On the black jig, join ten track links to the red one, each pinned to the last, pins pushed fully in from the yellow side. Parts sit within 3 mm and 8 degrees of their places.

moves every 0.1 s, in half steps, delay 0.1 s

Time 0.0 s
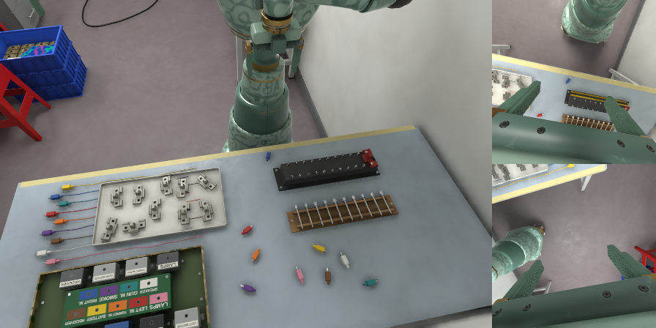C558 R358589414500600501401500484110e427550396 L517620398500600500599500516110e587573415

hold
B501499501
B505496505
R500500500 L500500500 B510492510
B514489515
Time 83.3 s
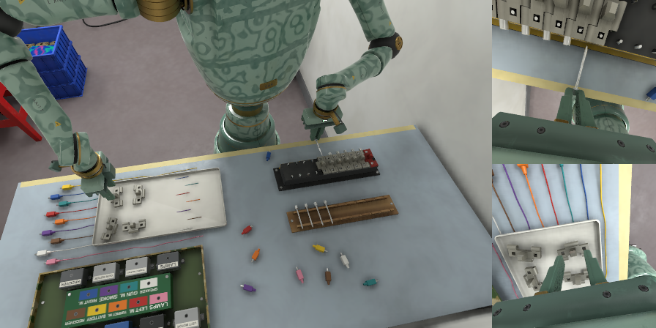C558 R401679338500600500475500597034e377568378 L557681389500600500402500483008e609628440

R500500500
R502514499500498500500
R503530497
R501532496500498500500 L501498496
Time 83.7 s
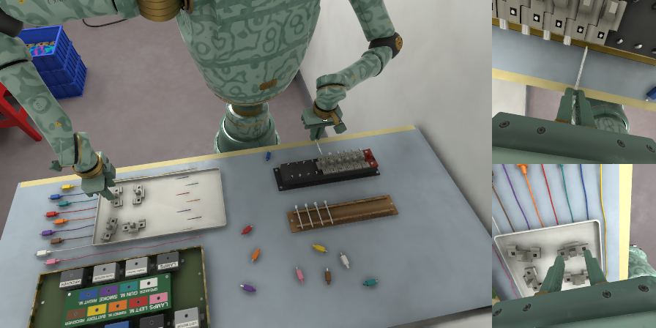C558 R401681338500600500475500597034e378570375 L557681389500600500402500483008e609628440

R500528498 L502498492
R500516500 L502498492
L502500492
hold
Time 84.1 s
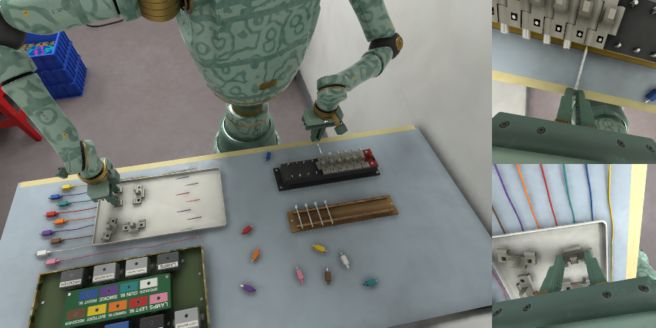C558 R402686338500600500474500597034e380571372 L557681388500600500402500483008e609628438

hold
hold
R500500500500500500466 L502498484
L505498466
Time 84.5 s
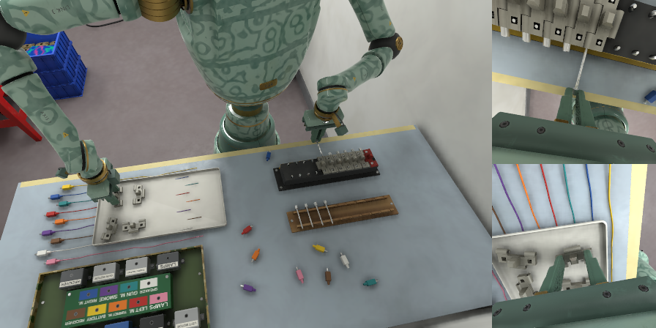C558 R402686338500600500474500597034e380571372 L557681387500600500401500483008e609628438

L507498458
L508498459
L508498461
L507498463
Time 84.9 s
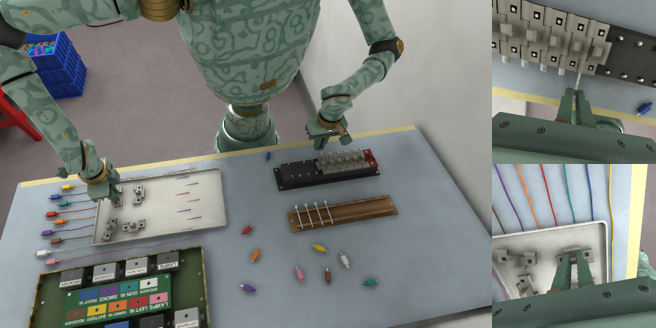C558 R402686338500600500474500597011e380571372 L559681377500600501401500483008e607627431

L504498470
L503498482
L502498492
hold
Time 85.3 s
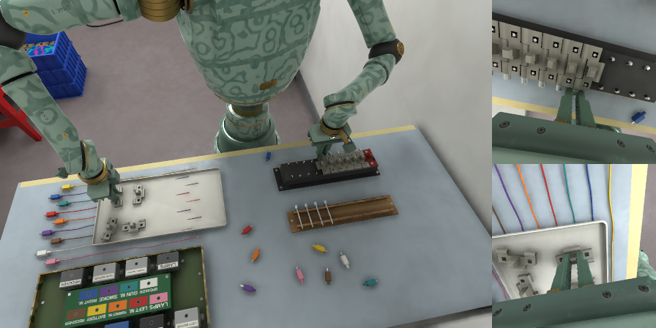C558 R402686338500600500474500597011e380571372 L560681373500600501402500483008e606626428

hold
R500478502 L500500500500500500510
R501452502 L500500500500500500509
R514426503
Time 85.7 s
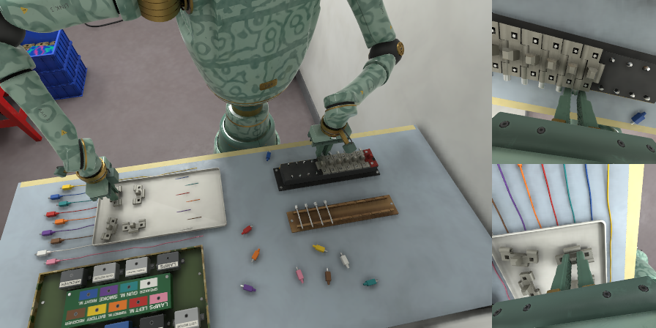C558 R401681338500600500474500597011e378569376 L560681372500600501401500483017e606626428

R530414505500500498500
R563434510e494490525
R599466515500502500500e506510485 L500496502
R616488513e513522456 L500478502
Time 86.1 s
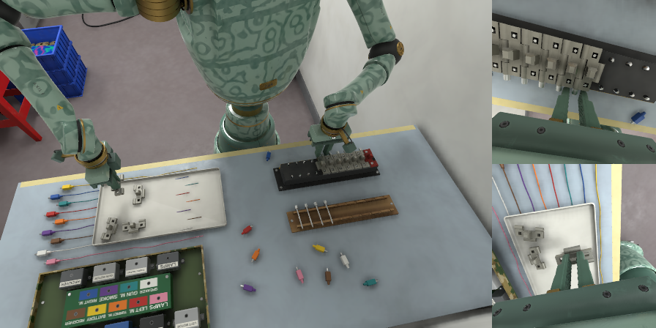C558 R415668340500600500474500597011e377566381 L560680373500600500401500483017e606627428

R620498516500502498500 L499458496
R620500516500502498500 L497452464e495482464
R618500516500502500500 L496462427e474484440
R620500516500502500500 L494478395
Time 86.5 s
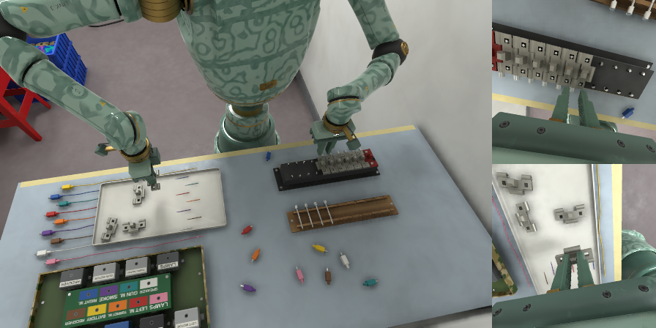C558 R441667344500600500476500597011e383574365 L559671365500600500401500483017e605623420

R620500516500502498500 L493494381
R620500516500502498500 L494512377
R619500518e590540414 L495530389
R619498518499502498500e603538421 L496554427
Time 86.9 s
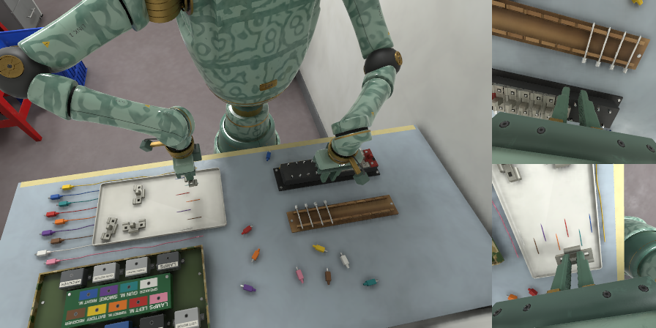C558 R466668348500600500477500597011e400583345 L558674339500600502401500483017e591619403

R620498516498504500500e610538431 L501572465
R621498520e616536441 L503564488
R619498520500502498500 L500544498
R613498517 L500522502
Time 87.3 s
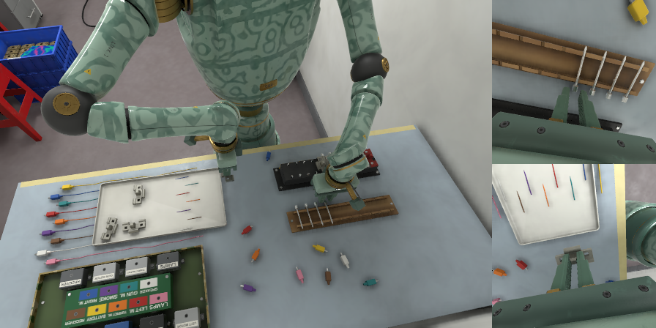C558 R492668352500600500480500598011e426591332 L558687334500600501401500483017e583620400

R603498516 L500506500
R581498514
R555498510
R526498504
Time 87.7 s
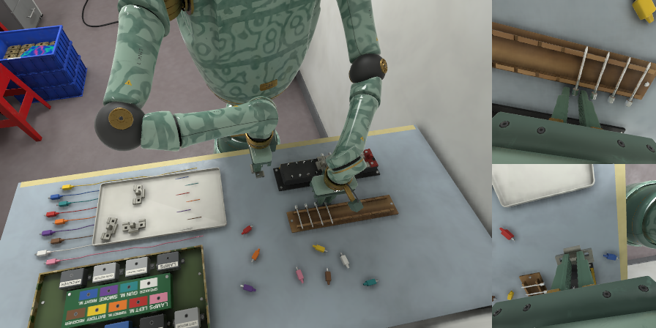C558 R510668355500600500480500598011e445595329 L558688334500600500401500483017e583620401

R506498501 L500500502
hold
hold
L500498500500500500483
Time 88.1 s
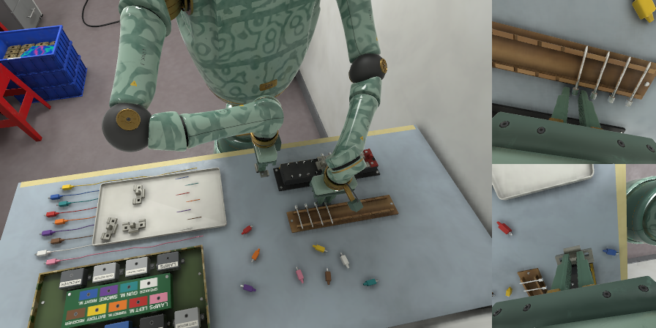C558 R511668355500600500480500598011e445595329 L558688334500600500401500483017e583621401

hold
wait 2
L500498502
L500486502
R504498501 L502472500
